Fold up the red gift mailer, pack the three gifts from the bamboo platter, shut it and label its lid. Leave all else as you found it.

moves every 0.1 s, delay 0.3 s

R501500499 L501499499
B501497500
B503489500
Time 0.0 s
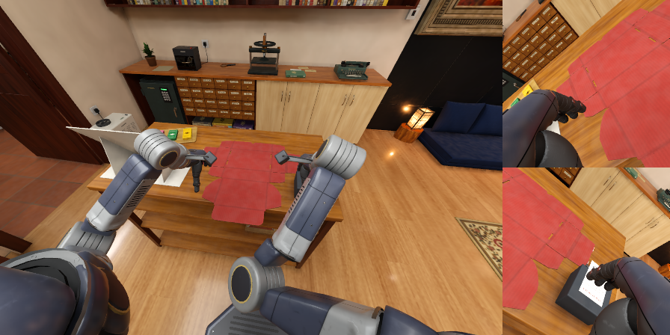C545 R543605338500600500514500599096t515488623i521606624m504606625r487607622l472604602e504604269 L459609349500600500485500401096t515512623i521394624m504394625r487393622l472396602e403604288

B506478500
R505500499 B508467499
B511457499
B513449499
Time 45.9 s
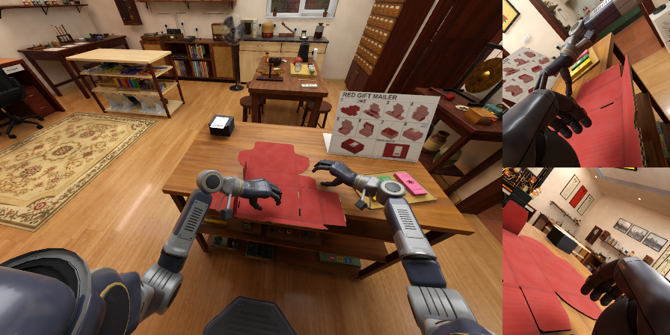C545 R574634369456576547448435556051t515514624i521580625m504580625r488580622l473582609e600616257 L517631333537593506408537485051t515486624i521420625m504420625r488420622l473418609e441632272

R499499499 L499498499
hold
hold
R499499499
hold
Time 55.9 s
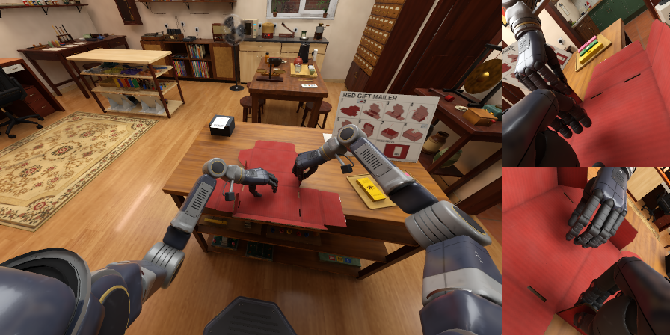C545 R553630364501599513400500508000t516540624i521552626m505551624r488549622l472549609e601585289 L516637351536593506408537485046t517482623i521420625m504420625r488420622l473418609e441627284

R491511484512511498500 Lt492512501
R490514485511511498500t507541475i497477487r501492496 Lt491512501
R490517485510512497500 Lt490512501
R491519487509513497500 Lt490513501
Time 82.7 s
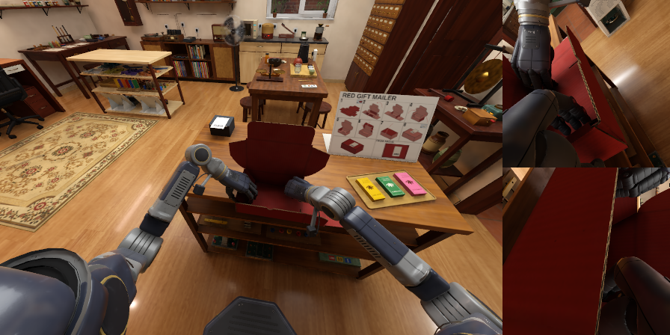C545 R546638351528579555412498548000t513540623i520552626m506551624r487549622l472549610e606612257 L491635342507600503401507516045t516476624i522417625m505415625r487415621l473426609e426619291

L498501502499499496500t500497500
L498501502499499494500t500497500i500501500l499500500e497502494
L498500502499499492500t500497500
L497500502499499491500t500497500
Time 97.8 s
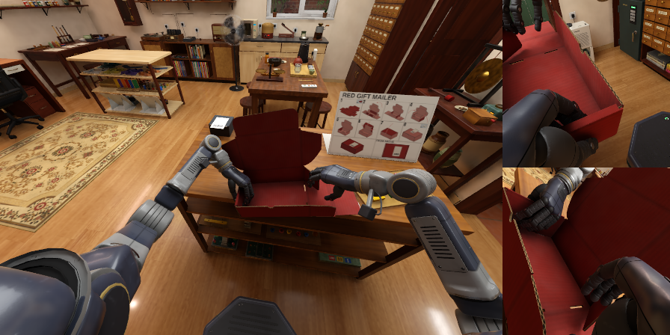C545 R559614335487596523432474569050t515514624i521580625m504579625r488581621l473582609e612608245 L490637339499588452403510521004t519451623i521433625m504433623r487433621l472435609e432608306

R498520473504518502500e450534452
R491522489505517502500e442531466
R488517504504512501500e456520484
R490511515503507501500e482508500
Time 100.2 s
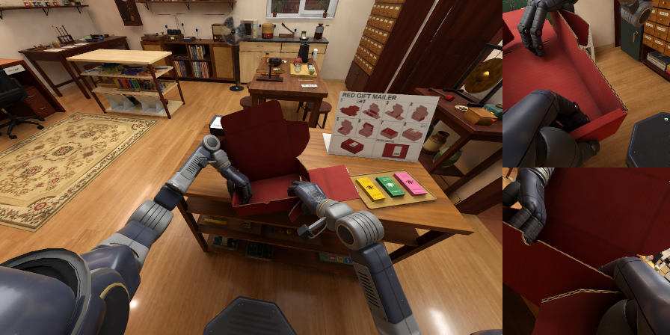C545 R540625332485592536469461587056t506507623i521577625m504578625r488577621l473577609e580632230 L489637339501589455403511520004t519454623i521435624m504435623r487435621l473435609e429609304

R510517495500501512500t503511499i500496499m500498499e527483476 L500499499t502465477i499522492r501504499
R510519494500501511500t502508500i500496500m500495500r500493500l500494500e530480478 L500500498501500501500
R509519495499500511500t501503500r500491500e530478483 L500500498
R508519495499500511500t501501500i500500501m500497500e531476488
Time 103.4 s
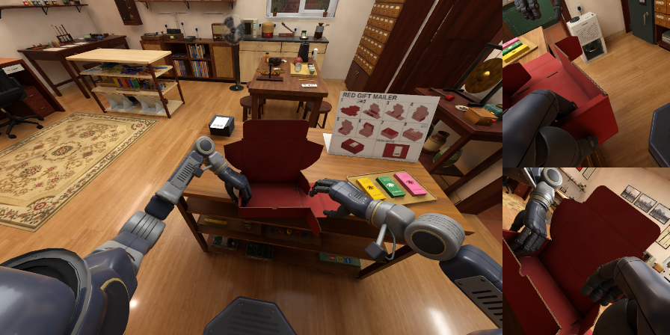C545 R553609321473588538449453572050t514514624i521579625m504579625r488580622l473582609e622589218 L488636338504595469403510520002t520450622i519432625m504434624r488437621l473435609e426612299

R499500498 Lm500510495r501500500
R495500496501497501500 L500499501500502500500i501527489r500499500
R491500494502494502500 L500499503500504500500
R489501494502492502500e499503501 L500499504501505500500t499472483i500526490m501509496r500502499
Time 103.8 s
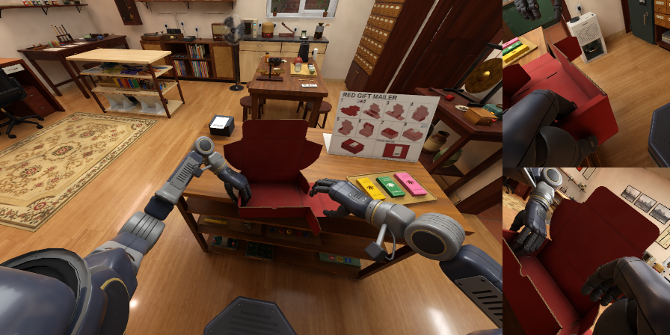C545 R553609321473588538449453572050t514514624i521579625m504579625r488580622l473582609e622589218 L488636338504595468403510520002t520450622i519432625m504434624r488437621l473435609e426612299

R488501493502492502500e499503502 L501500504501505500500
R488500493502492502500 L501500505500506500500t498471482r500505498
R488500493502492502500 L501499506500507500500
R488501493502493502500 L501499506500507500500
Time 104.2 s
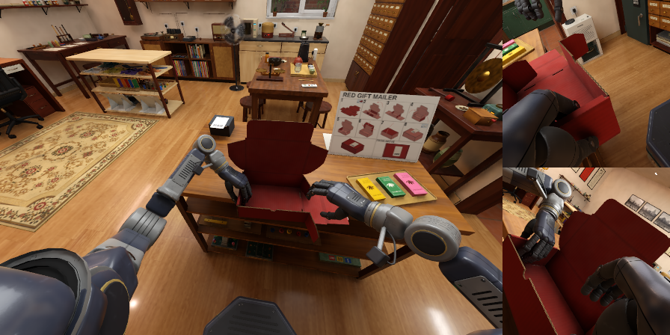C545 R549609318468587538444450566050t514514624i521579625m504579625r488580622l473582609e621590217 L488636340502595469404510526002t520450622i523432625m504434624r488436621l473435609e428610302

R488501493502493502500 L501499505500506500500
R488500493502492502500 L501499504501505500500
R488500494502492502500 L501500503500504500500r501502500
R489501493502492502500 L500501502497502501500
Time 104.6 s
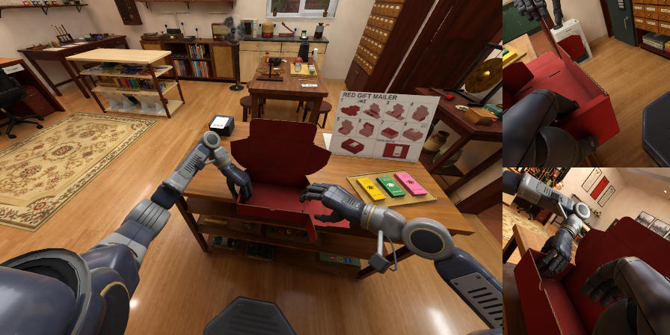C545 R544610316461584537439446558050t515514624i521579625m504579625r488580622l473582609e619595218 L489636343498595468407510535002t520450622i522432625m504435624r487438621l473435609e431606307

R489501493501493502500 L500502501494500503500
R493500496501496501500 L501503500493499504500t497472483r500501500
L501503499493499504500
L501504499493499504500
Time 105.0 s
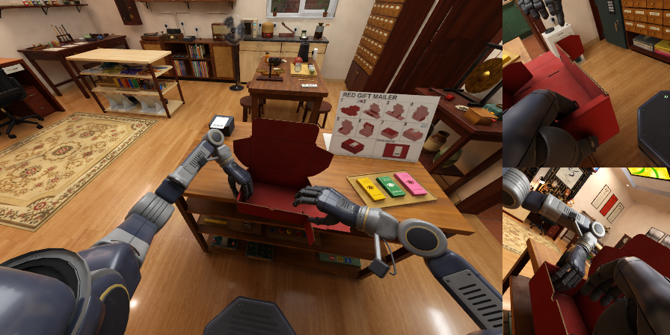C545 R539610313454582534434443549050t515514624i521579625m504579625r488580622l473582609e617600219 L489636344496594465408510539002t520450622i522432625m504435623r488437621l473435609e434603310

L501506499493499504500
hold
hold
L498506499r500499500
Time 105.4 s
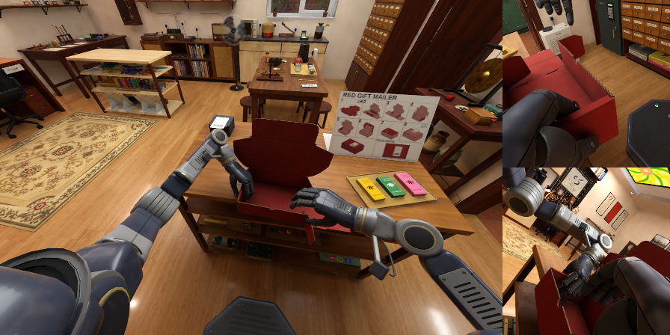C545 R538610313453582533433442547050t515514624i521579625m504579625r488580622l473582609e617600220 L490636344492589456407509537002t520451623i522432625m504435623r488437621l473435609e437600313

hold
Lr500501500
Lr500503499
hold
R499500501 Lr500500499
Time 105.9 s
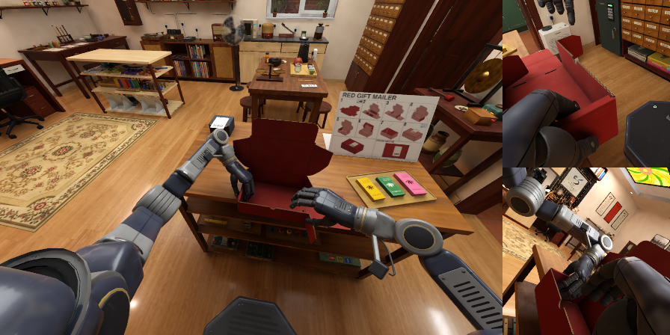C545 R538610313453582533433442547050t515514624i521579625m504579625r488580622l473582609e617600220 L490636345491589456407509537002t520451623i522432625m504435623r488437621l473435609e437600313

hold
Li498526489r500502500
Lr500503499
hold
R499509500e498501499 L498506499r500501500
R499525501e493509494 L498508499r500502500
R500530501 L498509498
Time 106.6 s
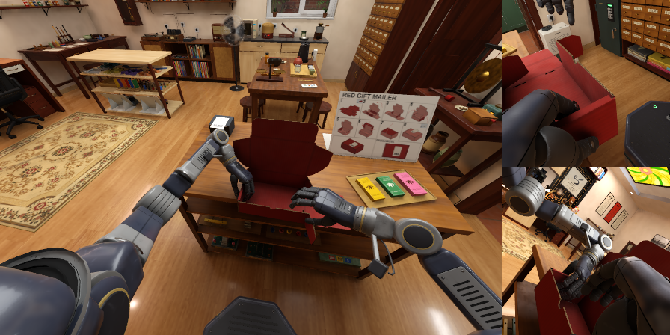C545 R538610313453582533433442547050t515514624i521579625m504579625r488580622l473582609e617600221 L490636345491589456407509537002t520451623i521432625m504435623r487438620l473435609e437600313

R500525501 L498510498t501465476i499522492m500506498r500501500
R505516499 Lr500499500
R514506495
R522501496 L498510497
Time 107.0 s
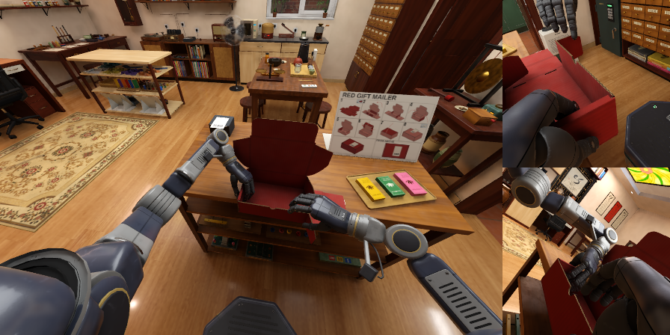C545 R538621314453581534433442547050t515514624i521579625m504579625r488580622l473582609e613605218 L490636345492590456407509537002t520451623i521432625m504435623r487438621l472435609e437601313

R524500500500501500500 L498510497495499503500r501503499l500499500
R520500505499505499500
R515501508497511497500t500500501e507487496
R509501508496515496500
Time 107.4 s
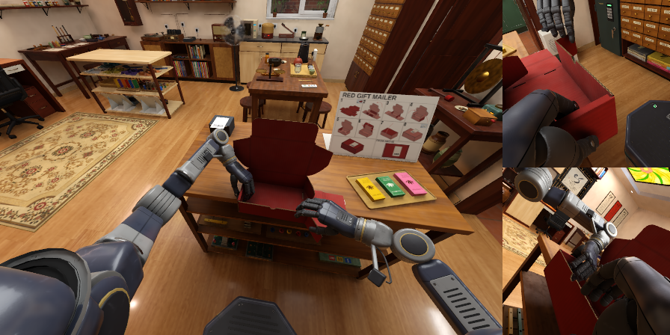C545 R546623313453581534434442547050t515514624i521579625m504579625r488580622l473582609e610606213 L490636345491590456408509537002t521450622i521432625m504434623r488437621l472435609e437600313

R507501507496517495500
R505501506496518496500
R504501504495518497500e510483500
R503501502495517497500e495507497
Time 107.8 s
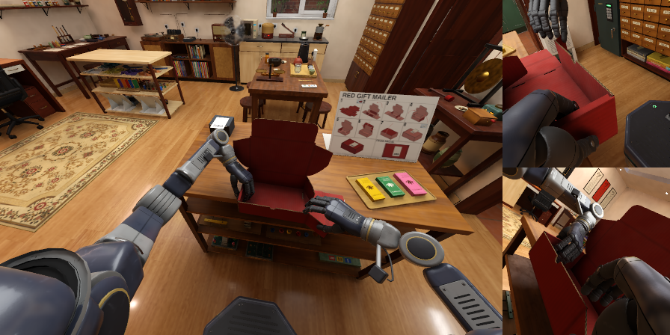C545 R552624316465586538442448563050t515515625i521579625m504579625r488580622l473582609e614599211 L490637345491590457408509537002t521450622i521432625m504434623r488437621l472434609e437600313

R503501501495518497500
R504502502495519497500e474536497
R504502503495519497500e478530504
R506501505496516497500e487520509
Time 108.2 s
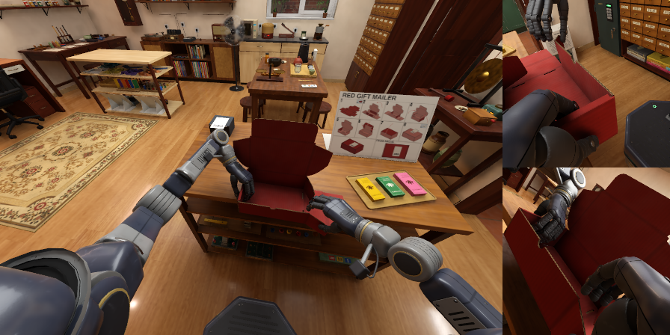C545 R554624317479590539459456580050t515514625i521579625m504579625r488580622l473582609e612602209 L490637345491590457408509537002t521450622i521432625m504434623r488437621l472434609e437600313

R507500509497510498500e497511514
R508500517499505499500t500500499e503506521
R508499530e506505532
R502498538e504507542
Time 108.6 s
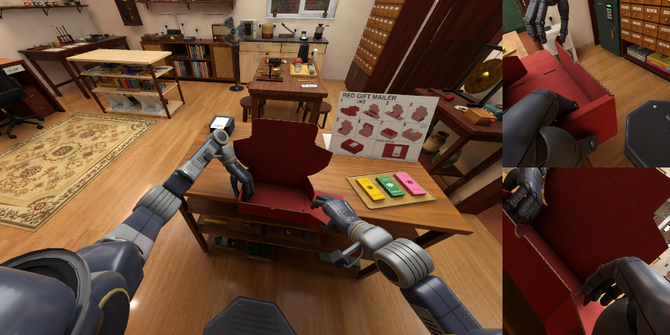C545 R557625319490592537477462590050t515514625i521579625m504579625r488580622l473582609e606611213 L490637345491590457408509537002t521450622i521432625m504434623r488437621l472434609e437600313

R490498537e494514545
R478498529e487517542
R469499520e484515537
R465499510t500502500e482514529
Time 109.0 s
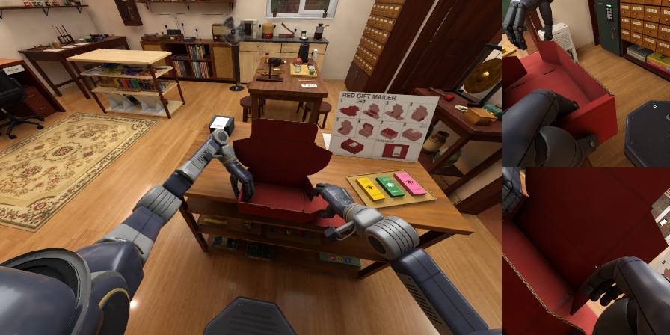C545 R557624334491593536478462590051t515513624i521579625m504579625r488580622l473582609e607614230 L490637345491590456408509537002t521450622i521431625m504434623r488437621l472434609e437600313

R463500499
R467500490
R474501485t502502501
R484501486
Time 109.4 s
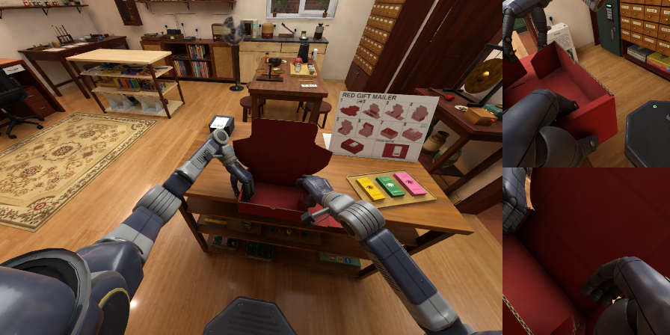C545 R543624338491593537478462590050t513514624i521579625m504579625r488580622l473582609e600621243 L490636345491590457408509537002t521450622i521431625m504434623r488437621l472434609e437601313

Rt503498501
hold
Rt505495500
Rt505494500
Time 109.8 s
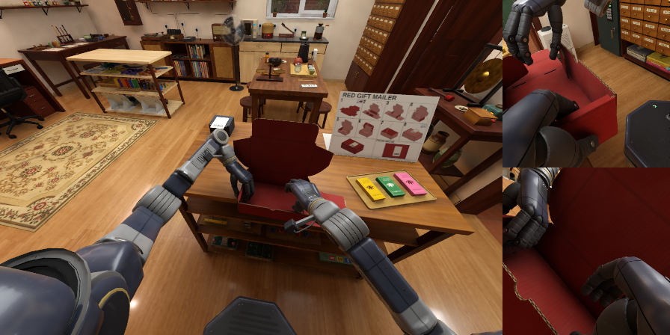C545 R536624334491592537478462590045t512519624i521579625m504579625r488580622l473582609e595624242 L490636345491590457408509538002t521450622i521432625m504434623r488437621l472434609e437600313

R498501498t506493500e494504497
Rt505492500e480513492
Rt505492500e467519487
Rt505492500e461519487
Rt505492500e459517488
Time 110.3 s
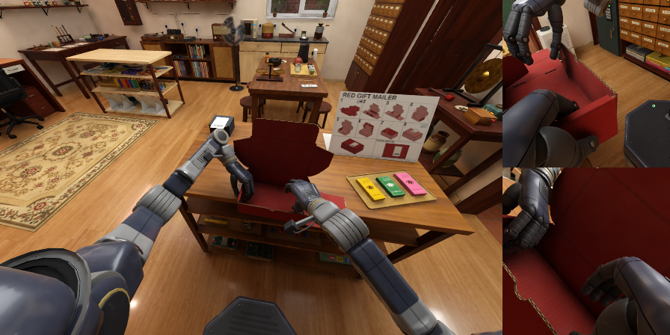C545 R536624334491593537478462590046t514518624i521579625m504579625r488580622l473582609e594624242 L490636345491590457408509538002t521450622i521432625m504434623r488437621l472434609e437600313

Re459514489
Rt504492500e461510491
Re465507493
R499501500500500500500t503492500e470505494
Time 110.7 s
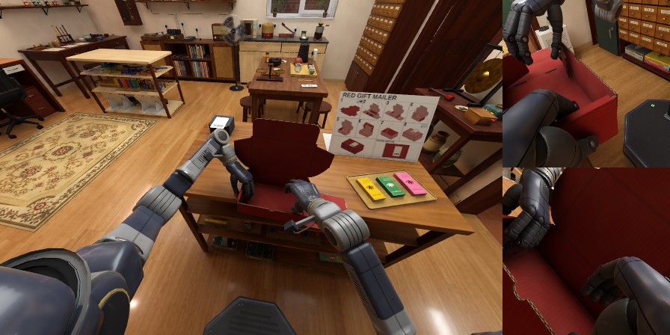C545 R536624334491593537478462590048t515516624i521579625m504579625r488580622l473582609e579632237 L490636345490590457408509539002t521450622i521432625m504434623r488437621l472434609e437600313

Re475503496
Rt503492500
Re485502496
hold
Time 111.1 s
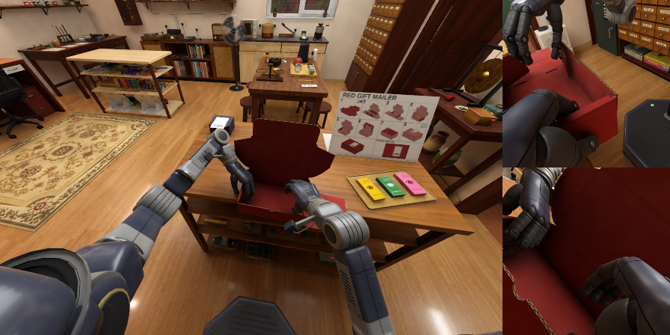C545 R536624334491593537478462590049t516515624i521579625m504579625r488580622l473582609e566635234 L490637345490590457408509539002t521450622i521432625m504434623r488437621l472434609e438600313

R499502498t502493500e489501497
Ri500501500m500501500r500501500l500501500e489501497
R505501505t502483499i500509500m500509500r500509500l500509500
R515500515t502480499i500510500m500510500r500510500l500510499
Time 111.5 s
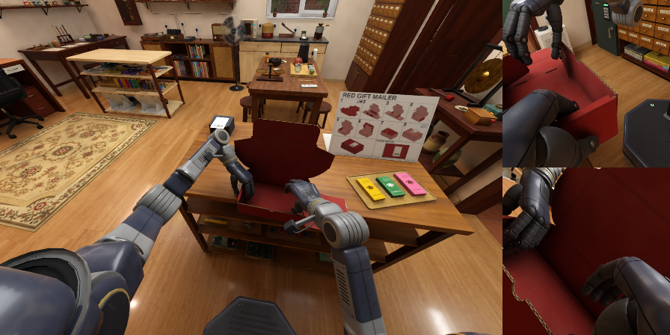C545 R536624334491593537478462590051t516514624i521579625m504579625r488580622l473582609e560636234 L490637345490590457408508539002t521450622i521432625m504434623r488437621l472434609e438600313

R523486516t501482498
R523465510t499491499
R527466493504497501500t498502500 L498510497495497502500
R535486473509492502500t498509501
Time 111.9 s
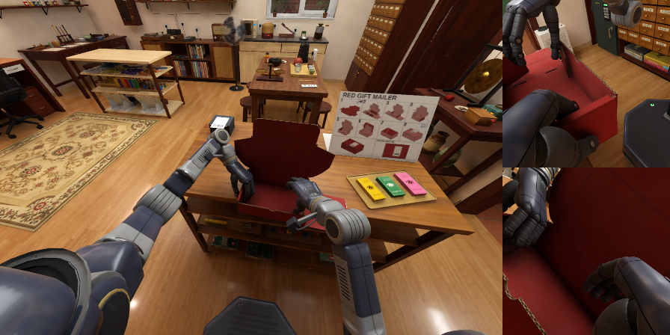C545 R540624337491593536478463590075t518498624i521588625m504588625r488588622l473590609e565635240 L490636345490590457408509539002t521450622i521432625m504434623r488437621l472434609e438600313

R542502458512490504500t498510501 L498510497
R545505453515489506500
R547509455514492509500
R551514458510496513500
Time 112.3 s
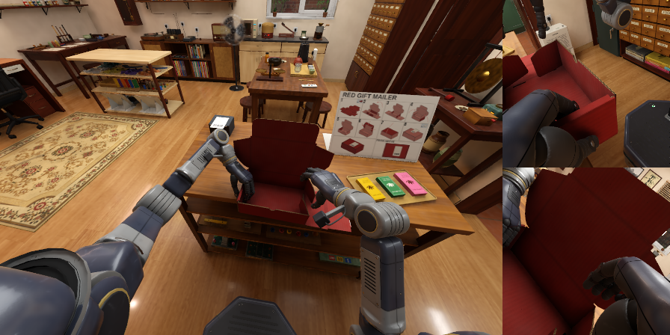C545 R553614331486589543472454585075t516500624i521589625m504589625r488590622l473589609e558636233 L490636345491590457408509538002t521450622i521432625m504434623r488437621l472434609e437600313

R552520461506499516500
R552525463504501519500
R550533467502501521500
R546540471501501520500
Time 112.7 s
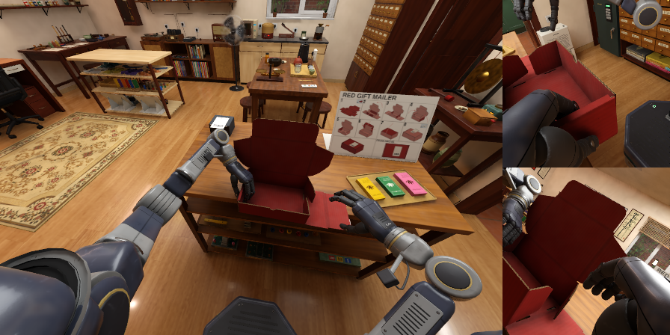C545 R574618312468576557474435572071t515504624i521589625m504589625r488590622l473589609e545636232 L490636345491590457408509538002t521450622i521431625m504434623r488437621l472434609e438600313

R533546480500501515500
R517552491499501508500
R504553503499500503500
R498548512
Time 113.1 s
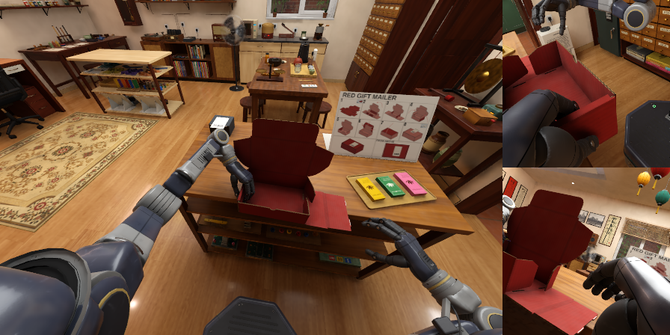C545 R594632299449561561496427569070t515504624i521589625m504589625r488590622l473589609e552636234 L490636345491590457408509538002t521450622i521432625m504434623r488437621l472434609e437600313

R490534519
R480516525
R476504526
R479500522
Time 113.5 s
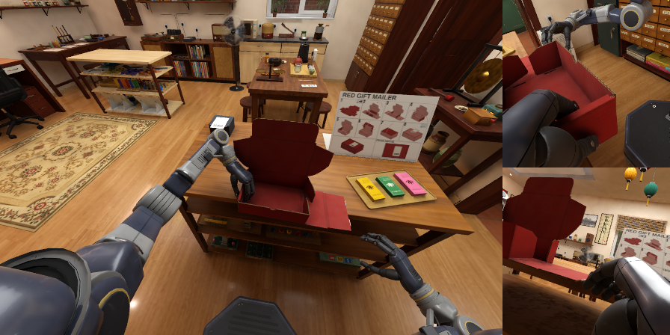C545 R595653301446558561500427569070t515504624i521589625m504589625r488590622l473589609e553636234 L490636345491590457408509538002t521450622i521431625m504434623r488437621l472434609e437600313

R485488514
R492471507500500501500
R493461504499500506500
R491460504498500512500
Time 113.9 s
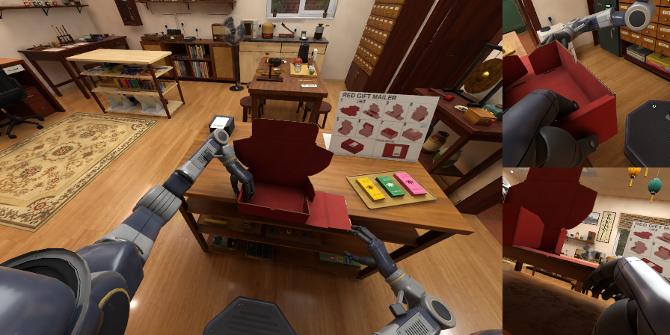C545 R587655311446559561500428569070t515504624i521589625m504589625r488590622l473589609e548636233 L490636345491590457408509538002t521450622i521431625m504434623r488437621l472434609e437600313

R486464506498499514500
R482468507498500513500i501500500
R479472508497501512500
R475475509498502510500i501501500
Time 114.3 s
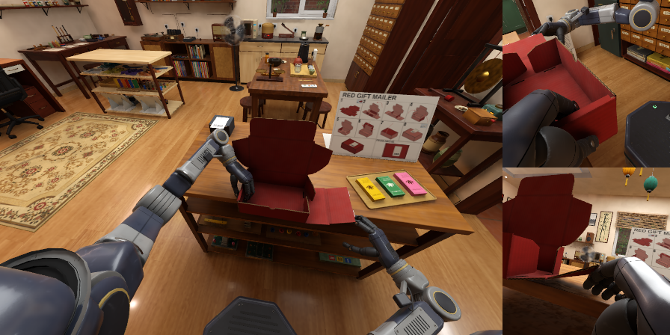C545 R584641313441555560506429571070t515504624i521589625m504589625r488590622l473589609e547636233 L490636345492590456408510537002t521450622i521431625m504434623r488437621l472434609e437601313

R470478511498502509500i501502500
R466482513498502508500i501503500e475493493
R474488510498502505500
R489495504499501502500i502503500
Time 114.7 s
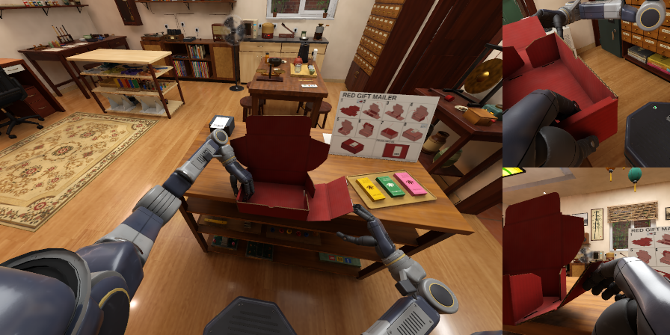C545 R573627317433545559521435573069t515504624i520587625m504589625r488590622l473589609e539634229 L489637345492589455407510536003t521450622i522432625m504434623r488436621l472434609e437600313

R497499500
hold
hold
hold
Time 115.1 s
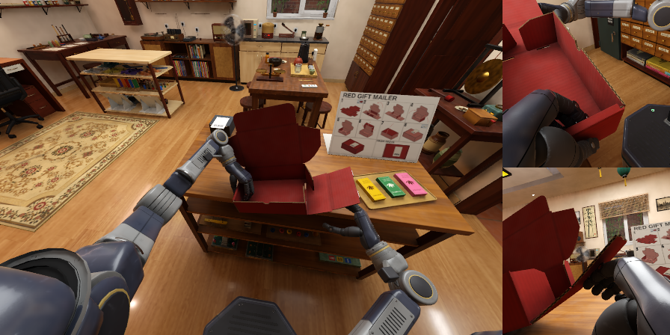C545 R565622320431542559527439574071t515504624i521590625m504589625r488590622l473590609e534633228 L489637345492588453407511536004t520452623i522433624m504434623r488435621l472434609e438600313

Ri501500500
hold
hold
hold
